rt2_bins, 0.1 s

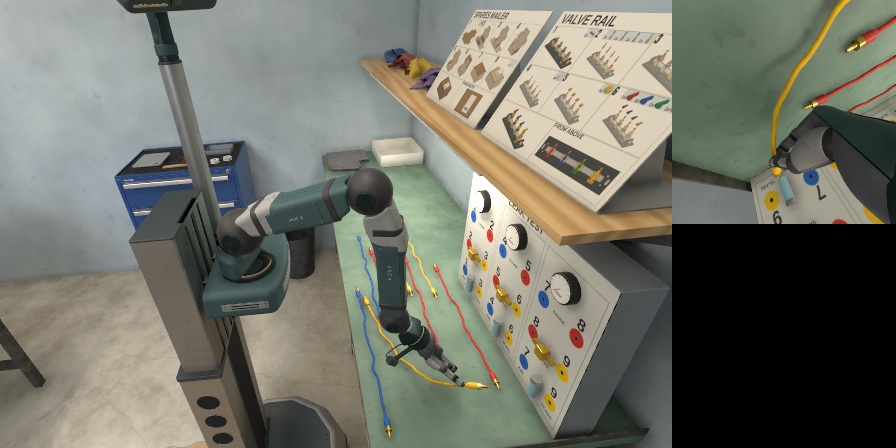R 574 -200 64, 61 -73 -32, 34 60 -72, 0, tips 16 38 126, 16 55 126, 6 45 63. Base. Camera 264 -769 909, 3 86 -52, 100 -7 -6

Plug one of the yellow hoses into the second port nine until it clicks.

0 142 116 129 114 143 144 255 128 128 128 128 128 128 128 128 128 128 128 128
